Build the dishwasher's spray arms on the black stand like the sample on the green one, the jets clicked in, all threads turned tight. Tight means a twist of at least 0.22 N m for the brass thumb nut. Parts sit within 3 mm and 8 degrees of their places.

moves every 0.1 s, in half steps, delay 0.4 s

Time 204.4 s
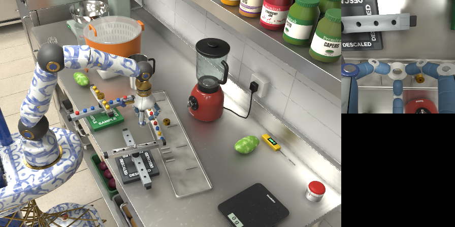C541 R477743516501600500522500598028t500477633i519511633m481510633e406653497

R484508428
R489510448
R493508466
hold
hold
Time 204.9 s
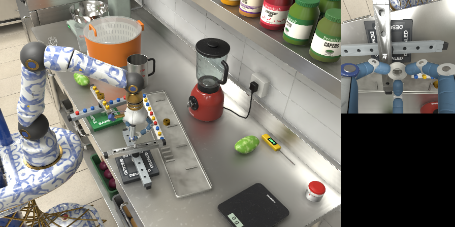C541 R471738490500600500522500598028t500476633i519511632m482510633e394650492

R500500500
hold
R500502500
R503504503497500500500
R504508504496500498500
R503510503496500498500
R500512500
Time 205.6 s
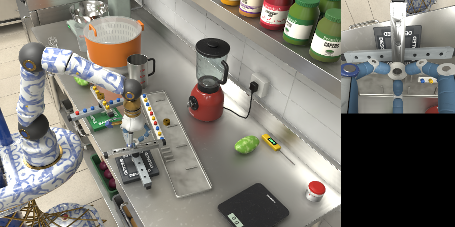C541 R469739484500600500522500598028t500476633i519511632m482510633e394650491

R499512499
R500512500i497496498m503497498
R500512500
R500512500
R500510500
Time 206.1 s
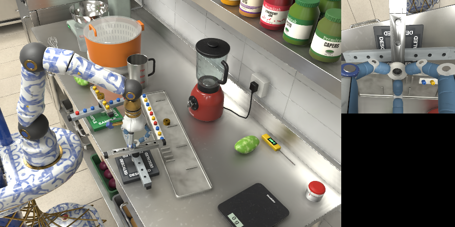C541 R470741484501600497522503598028t500476633i519511632m482510633e394650491

R500510500
hold
hold
hold
Rt500503498i497498498m502498498
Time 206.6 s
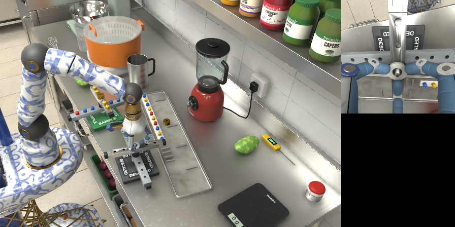C541 R470744484501600497522503598028t500476633i520510632m481510633e396650491

Rt500501500i499499500m501499500
Rt500499500i501500500m499500500
Rt500498500i502501500m499501500
Rt500497500m498501500
Rt500495500i505503500m494504500
Rt500494500i506505500m493505500
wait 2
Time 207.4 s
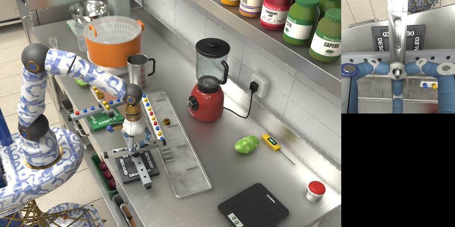C541 R470745484501600497522503598029t500476633i520510632m481510633e396650491

hold
R500496500
R500484500
R500474500
R500476500
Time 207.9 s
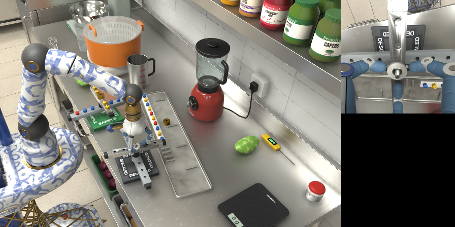C541 R470745484501600497522503598045t500469633i527515633m474515633e396650491

R500484500
R500492500
hold
hold
hold
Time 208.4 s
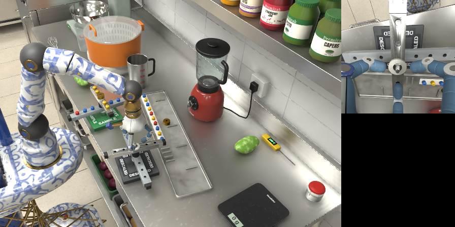C541 R470741484501600497522503598046t500469633i527515633m473515633e394650491

Rt500498502i502502502m497502502
Rt500486510i512508510m487508510
Rt500469515i529517515m471517515
Rt500458512i538522512m462522512
Rt500464504i529516505m472516505
Rt500478499i519511499m481511499
hold
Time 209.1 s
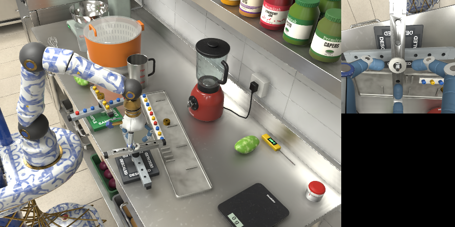C541 R470740484501600497522503598061t500461639i533519639m467519639e394650491

hold
R501496501i500500499m499500500
R501476504500496500500t500509500i494497500m506497500
R506460513500490500500t500512500i489494500m510494500
R516464539501472501500t500511499i489494500m510495499
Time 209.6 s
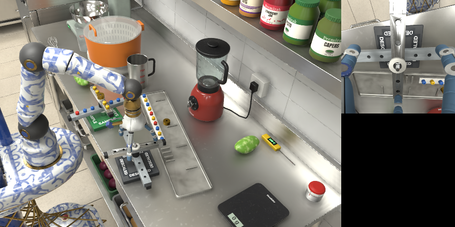C541 R470740484501600497522503598142t500419647i570541647m429541647e394650491

R530480567501454501500t500508499i490494500m509495499
R540500587501440501500t500506500i490494500m509495500
R543510596501432501500t500505500i490494500m510494500
R545516599501430501500t500505500i490494500m511494500
R545520599501430501500t500506500i490494500m510494500e564528502
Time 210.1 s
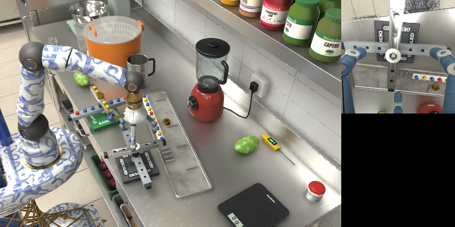C541 R472734490501600498508502600123t500430647i559535647m439535647e394649492

R544536600501430501500t500508500i490494500m510494500
R544550597503430500500t500508500i490494500m510494500
R544560600503430500500t500509500i490494500m510494500
R543562599501432499500t500509500i490494500m510494500
R540562590503436497500t500509500i490494500m510494500
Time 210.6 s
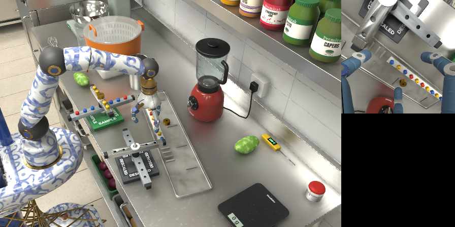C541 R484737514499600498449501586095t500439647i545526647m454527647e408655493

R537560580503442497500t500510500i495497500m505497500
R530556567501452499500t500512500i496498500m504497500
R527550557501460499500t500512500i498499500m503498500
R520536541501470499500t500502499i496498499m504498499
R513524526501480499500t500504499i492495498m509495498
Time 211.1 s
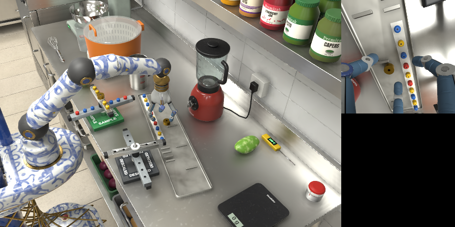C541 R496752538499600499409500541064t500453647i531518647m468519647e428668499

R505512514501490499500t500501500i499500500m501500500
Rt500506499i497498499m503498499
Rt500501500i504502501m497502501
Rt500502501
R501502499t500501501
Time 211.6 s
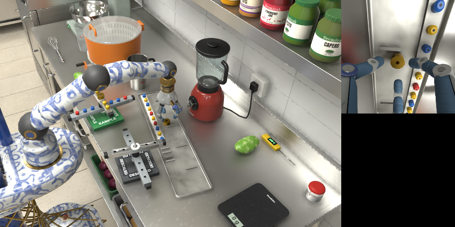C541 R501762550499600500401499513047t500463646i525514646m474515646e438679505

R500512497
R499524496
R499532496
R499534499
R500526500
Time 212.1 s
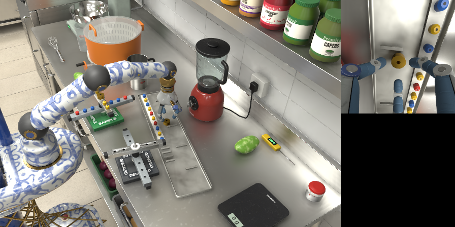C541 R502763550500600500401500513048t500467647i528516646m472516646e438679506

R500516500
hold
R500502500
hold
hold
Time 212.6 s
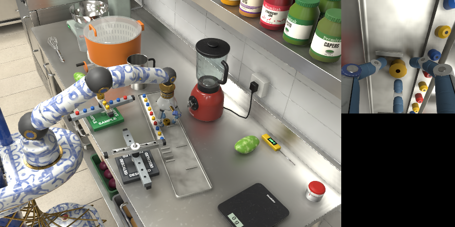C541 R502770550500600500401500513048t500468647i528516647m472516646e440682505

Rt500506500i496498500m504498500
hold
Rt500506500i496498500m504497500
Rt500506500i496498500m504497500
Rt500506500i496498500m504497500
Rt500506500i496498500m504498500
Rt500506500i496498500m504498500
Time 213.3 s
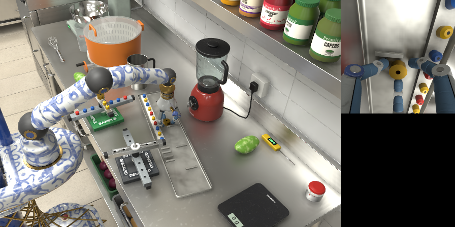C541 R502771550500600500401500513041t500473647i525514647m475515646e440682505

Rt500501500i496497500m501500500
Rt500502499i499499499m502499499
Rt500508496i491494495m510493495
Rt500515493i484491491m517489491
Rt500514494i485491493m516490492
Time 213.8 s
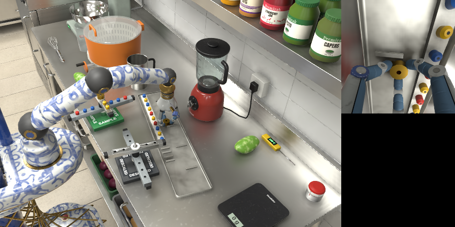C541 R502771550500600500401500513030t500480647i521512647m479513647e440682505

hold
hold
hold
hold
hold
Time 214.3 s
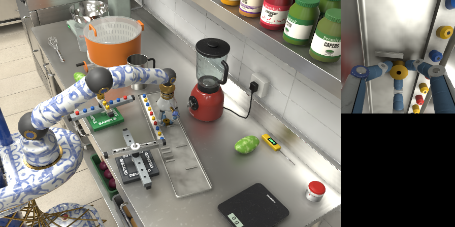C541 R502771550500600500401500513027t500481646i519511646m480512646e440682505

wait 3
R500494500
R500486500
R499470499
R499452499
R490440480500502500500t500513494i484491492m515489492
R476438446500504500500t500515493i482490491m517488491
R461440414500506500500t500517492i480489489m519487489
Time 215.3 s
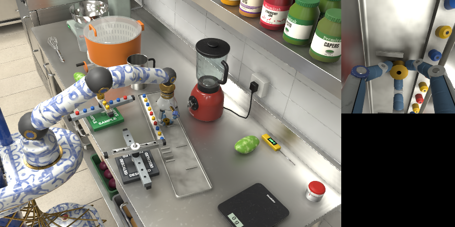C541 R502770550500600500401500513027t500481646i519511646m480512646e440681505

R452440393500508500500i480488489m521487489
R448442385499510501500
R447440381500508503500
R446440382500508503500
R446442379500508503500
